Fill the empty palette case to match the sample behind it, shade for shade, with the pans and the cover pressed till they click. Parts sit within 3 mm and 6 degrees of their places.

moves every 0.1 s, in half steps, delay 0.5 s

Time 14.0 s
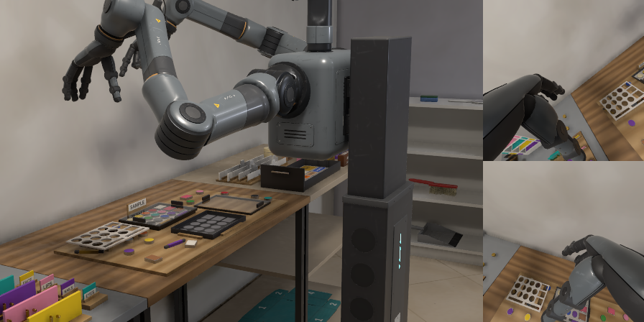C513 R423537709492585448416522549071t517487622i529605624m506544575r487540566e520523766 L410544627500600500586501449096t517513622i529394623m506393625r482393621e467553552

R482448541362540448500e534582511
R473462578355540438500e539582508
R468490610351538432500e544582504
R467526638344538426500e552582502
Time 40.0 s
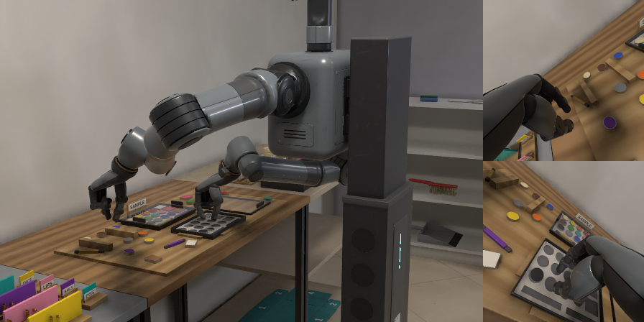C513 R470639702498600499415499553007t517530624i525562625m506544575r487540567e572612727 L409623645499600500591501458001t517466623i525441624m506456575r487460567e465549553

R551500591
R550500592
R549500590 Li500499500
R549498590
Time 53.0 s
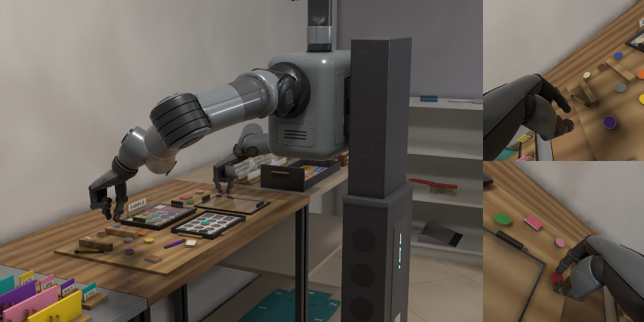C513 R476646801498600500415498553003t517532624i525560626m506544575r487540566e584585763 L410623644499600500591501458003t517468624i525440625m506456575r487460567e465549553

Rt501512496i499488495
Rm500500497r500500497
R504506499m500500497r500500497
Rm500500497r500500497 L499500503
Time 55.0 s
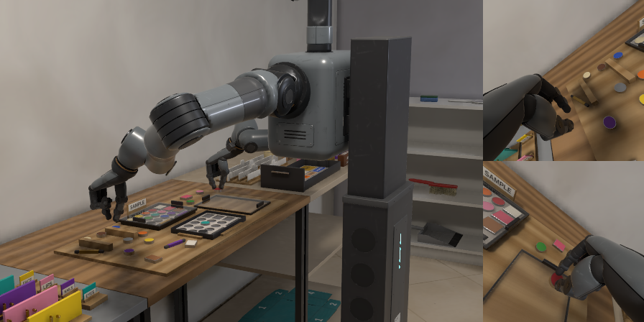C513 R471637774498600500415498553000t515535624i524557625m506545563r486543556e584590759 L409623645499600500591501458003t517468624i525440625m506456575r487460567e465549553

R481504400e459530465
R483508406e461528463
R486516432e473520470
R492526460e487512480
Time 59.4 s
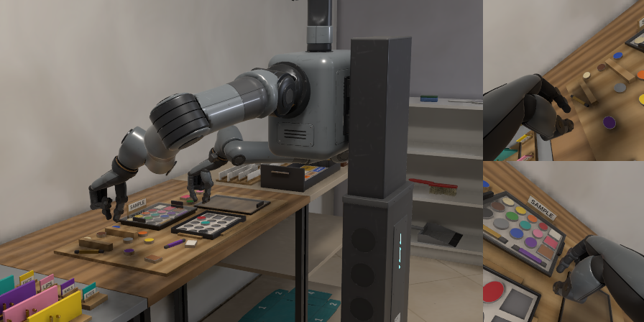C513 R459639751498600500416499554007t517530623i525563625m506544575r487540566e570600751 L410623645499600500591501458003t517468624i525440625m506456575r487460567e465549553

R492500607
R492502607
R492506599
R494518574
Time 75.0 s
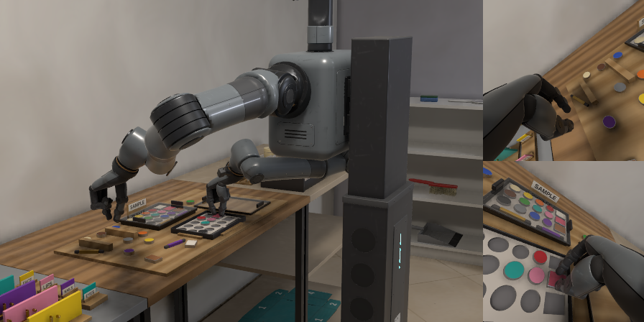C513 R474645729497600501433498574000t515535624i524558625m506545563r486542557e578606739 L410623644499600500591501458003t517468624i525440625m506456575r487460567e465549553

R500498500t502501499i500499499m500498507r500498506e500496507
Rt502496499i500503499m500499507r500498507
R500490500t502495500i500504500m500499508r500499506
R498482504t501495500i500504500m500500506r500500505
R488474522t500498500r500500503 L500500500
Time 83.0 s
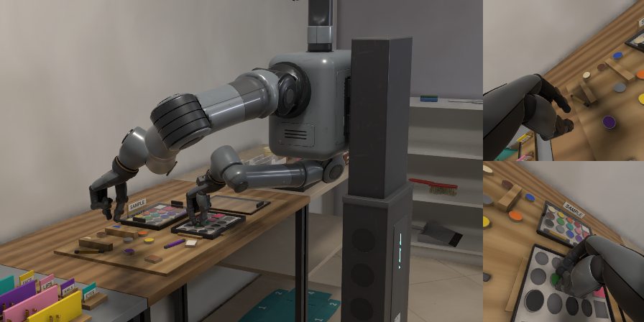C513 R460645704498600500432499574000t514535624i524557625m506545563r486542557e557611730 L410623645499600500591501458003t517468624i525440625m506456575r487460567e465549553

R500498500t503501499i500499499m500500506r500499505 L511558517500504500500
R500496500t502495500i500504500m500501508r500499505 L513566520500504500500
R500490500t502495500i500505500m500500506r500498507e494496506 L518564527500504500500
R501480502t501495500m500500505r500499505 L523554530500504500500
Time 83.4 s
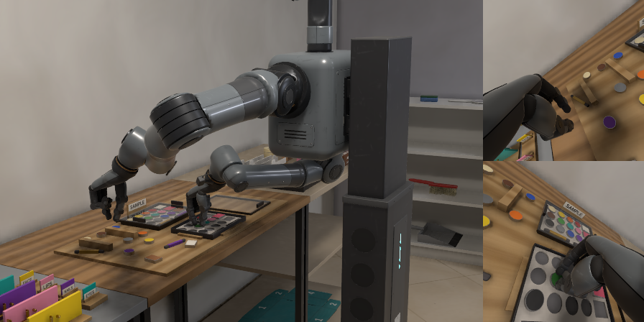C513 R461645704498600500432499574000t514536624i524558625m506545563r486542557e557611730 L410623645499600500591501458003t517468624i525440625m506456575r487460567e465549553

R503454508500498500500i500502500m500499504r500499504 L523534530500504500500
R505428518500496500500t500499500r500500502 L519516525
R513422542500496500500 L510506515
R519430564500494500500 L503502505
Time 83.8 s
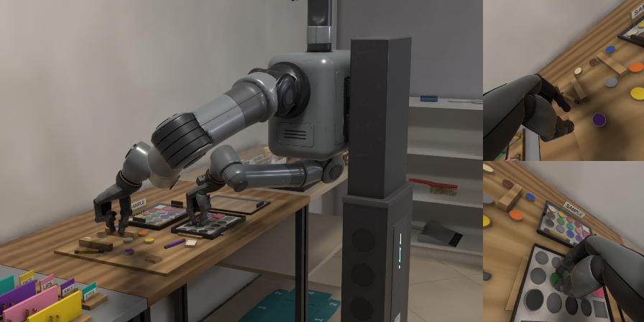C513 R461645704499600500432499574000t516535624i525558625m506545569r487541561e557611730 L412634648499600500590501456006t517470624i525438625m506456575r487460567e465561556

R526446581500494500500e533482550
R531464593502494499500e546478554
R532478599502494499500e558476548
R531488600500494500500e565472543
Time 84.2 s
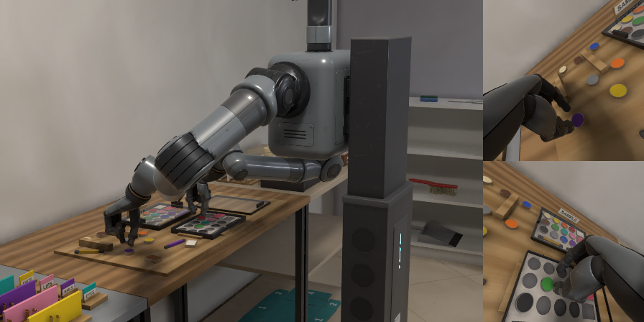C513 R461635706498600500431499573007t517530624i525562625m506544574r487540566e556610732 L416642654499600500589500454006t517470624i525438625m506456575r487460567e466571560

R531494600500494500500 L501500497
R532498601500494500500
R533500603500496500500
R532500601500496500500
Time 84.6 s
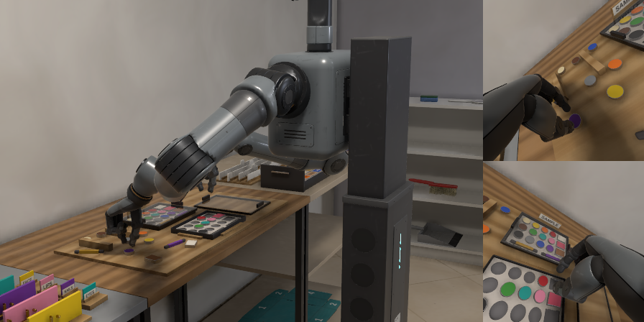C513 R467623723498600500428499569007t517530624i525562625m506544575r487540567e563606741 L417643655499600500589500454006t517470624i525438625m506456575r487460567e466571560

R532500601503494501500e556460523
R532500601503494501500
R532500601500494500500
R532498601500494500500
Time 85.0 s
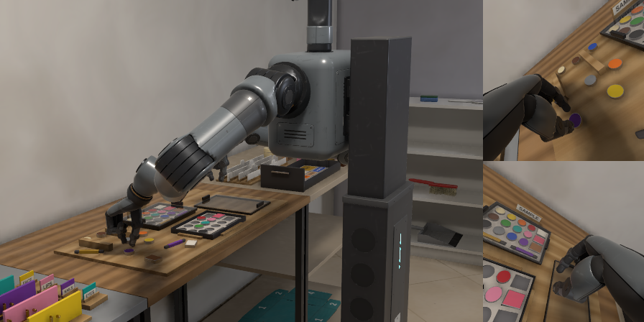C513 R474621745499600500425499566007t517530624i525562625m506544575r487540567e578600750 L417643654499600500589500454006t517470624i525438625m506456575r487460567e466571560

R532500601500496500500
R531500597500496500500
R525504577
R518506553503498501500
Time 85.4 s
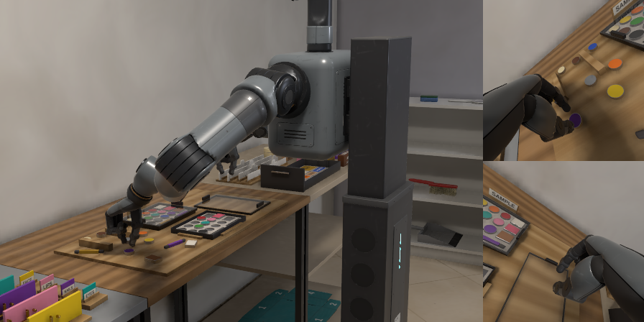C513 R481621767498600500422499562007t517530624i525562625m506544575r487540567e590592754 L417643654499600500589500454006t517470624i525438625m506456575r487460567e466571560

R509504528
hold
R499500498500500500500
hold
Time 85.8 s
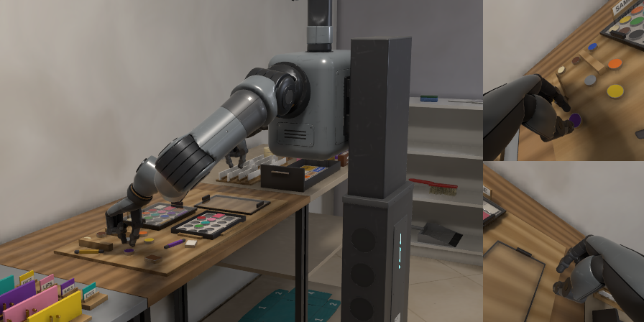C513 R487621787499600500420499560007t517530624i525562625m506544575r487540567e597585757 L417643654499600500589500454006t517470624i525438625m506456575r487460567e466571560

L500502500
L501512502
L501522502
L500524500
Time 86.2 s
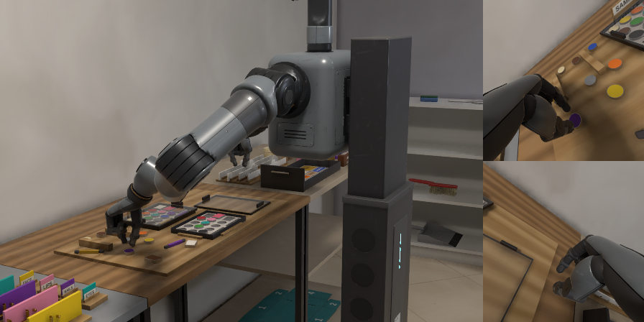C513 R490622797498600501419498558007t517530624i525562625m506544575r487540567e598583758 L417643654499600500589500454006t517470624i525438625m506456575r487460567e466571560

L500518500
L502510499
hold
hold
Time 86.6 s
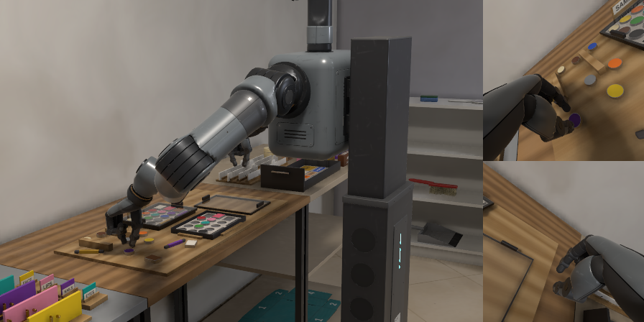C513 R490622797498600500419498558007t517530624i525562625m506544575r487540567e598583758 L417644655499600500589500454006t517470624i525438625m506456575r487460567e466572560

hold
hold
hold
hold
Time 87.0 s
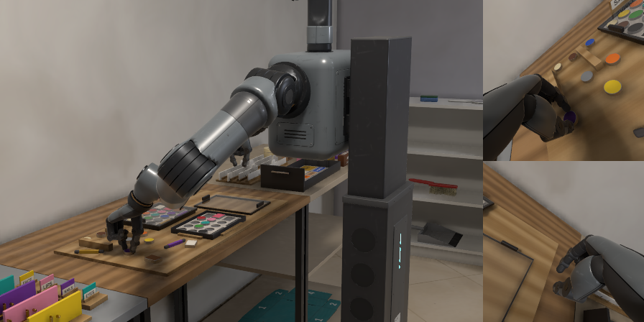C513 R490622797498600500419498558007t517530624i525562625m506544575r487540567e598583758 L417647655499600500589501453006t517469624i525438625m506456575r487460567e467574561

Lt500496500i500503500
Lt500495500i500504500
Lt500495500i500504500
Lt500494500i499506500
L499506498t500493500i499506500
Lt500492499i499508499
Lt501492499i499509499
Lt501494498i499506498
Lt502490497i499509496m500500498r500500498
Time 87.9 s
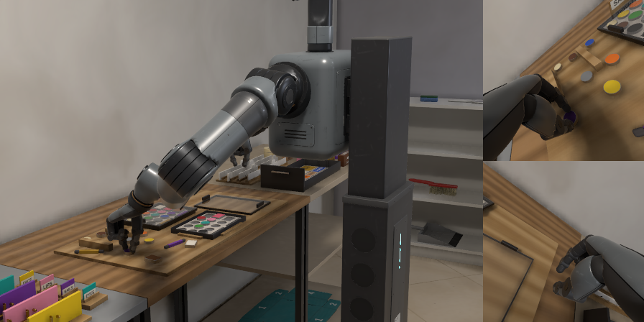C513 R491622797498600500419498558007t517530624i525562625m506544575r487540567e598583758 L417647655499600500589501453004t516468624i525439625m506456575r487460567e467574561

Lt502486495i499512494m500500497r500500497
hold
Lm500500497r500500497
L499506496m500500497r500500497
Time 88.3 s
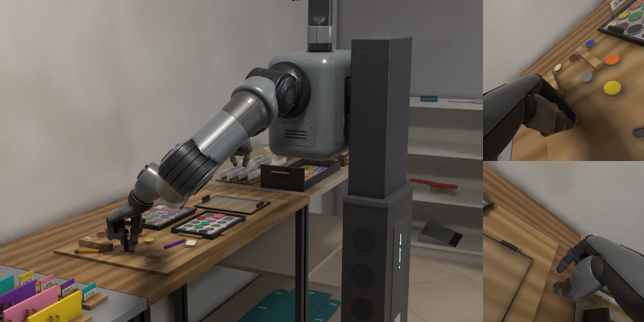C513 R491622797498600500419498558007t517530624i525562625m506544575r487540567e598583758 L417647655499600500589501453000t516465625i524443626m506456575r487460567e467574561

Lm500500497
L501500497m500500497r500500497
L501486497e492484496
L504472502m500500497r500499497
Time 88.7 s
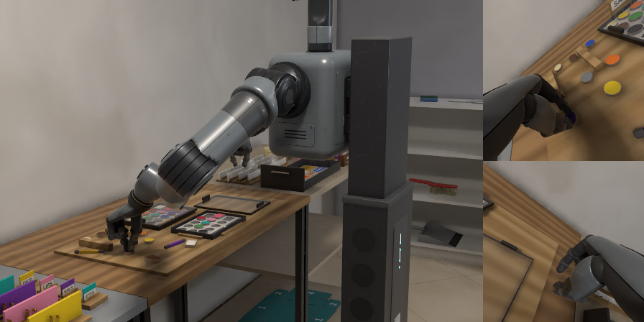C513 R491622797498600500419498558007t517530624i525562625m506544575r487540567e598583758 L417647655499600500589501454000t515465624i524443626m506456572r487460564e467574561

L519462521
L539464541m500500497r500499498
R501500502 L555480557
L563492566
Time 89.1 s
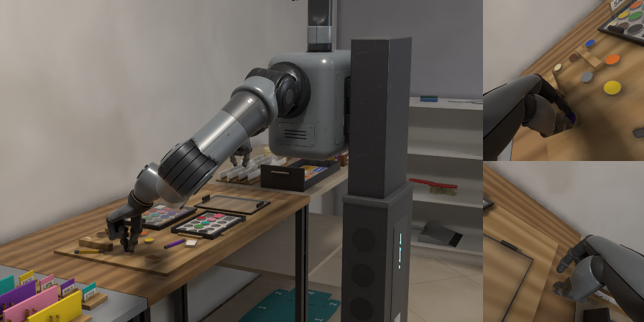C513 R490622797498600500419498558007t517530624i525562625m506544575r487540567e598583758 L417647655499600500589501454000t515464624i524443626m506456569r487460561e467574561

R501500502 L567496571m500499499r500499499
L570500571e496554555
L568500570e497548560
L567498571e500550565
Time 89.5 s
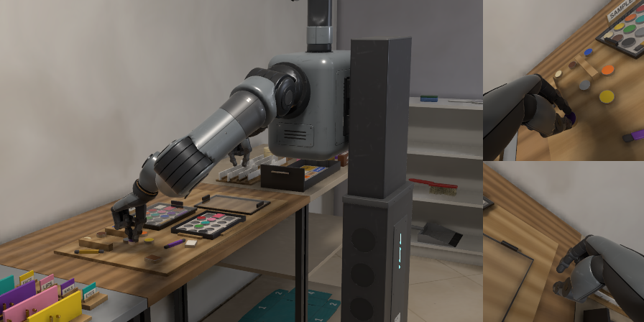C513 R490622797498600500419498558007t517530624i525562625m506544575r487540567e598583758 L421640659499600500589501454000t515464624i524443626m506456565r487459558e465573562

R499500498 L566498569502500499500e505548569
R499500498 L567500568e506544570
L568500570
L567500568
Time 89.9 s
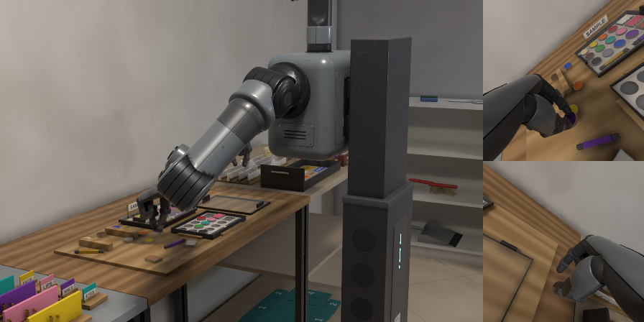C513 R490622797498600500419498558007t517530624i525562625m506544575r487540567e598583758 L436639674499600500589500454000t515464624i524443626m506455564r486458557e465585572

L567498568
L567500568e516524581
L567502568e519518581
L560506561e522514572
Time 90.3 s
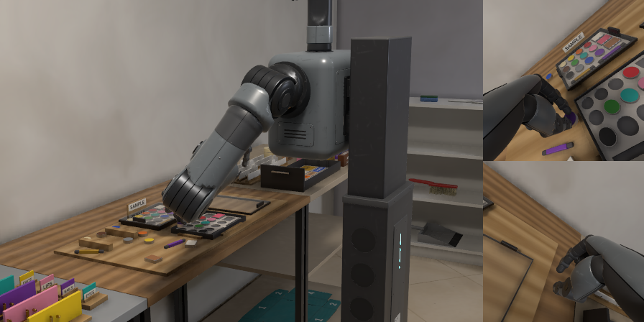C513 R490622797498600500419498558007t517530624i525562625m506544575r487540567e598583758 L451639690500600500589501454000t515464624i524443626m506455564r486458557e465596588

L541516543
L523522523
L510516508
hold
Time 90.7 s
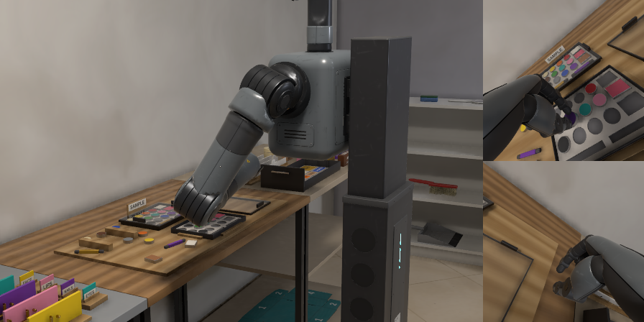C513 R490622797498600500419498558007t517530624i525562625m506544575r487540567e598583758 L466640705500600500589500454000t515464624i524443626m506455564r486458557e469603605

hold
hold
L500508500
L502514499
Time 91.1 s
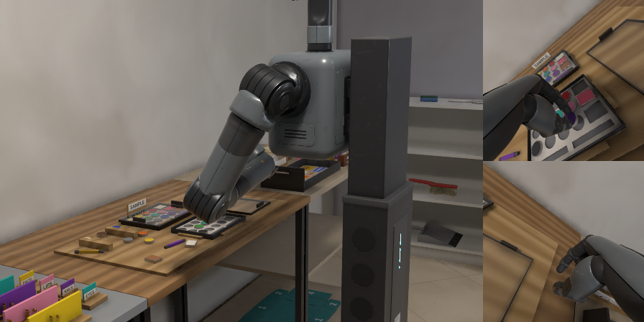C513 R490622797498600500419498558007t517530624i525562625m506544575r487540567e598583758 L476643715499600500589501454000t515464624i524443626m506455564r486458557e473605617

L502516499
L500514500
hold
L500502500
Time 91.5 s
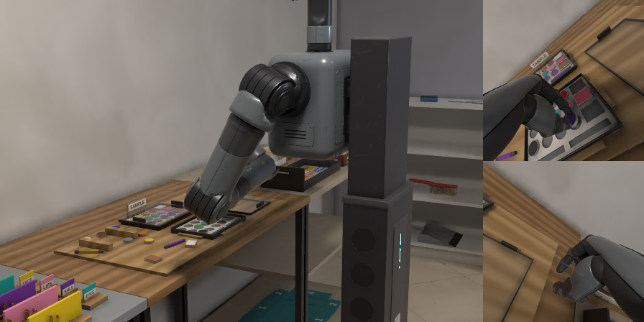C513 R490622797498600500419498558007t517530624i525562625m506544575r487540567e598583758 L476643715500600500589500454000t515464624i524443626m506455564r486458556e474606617

hold
hold
L500518500
L500534500
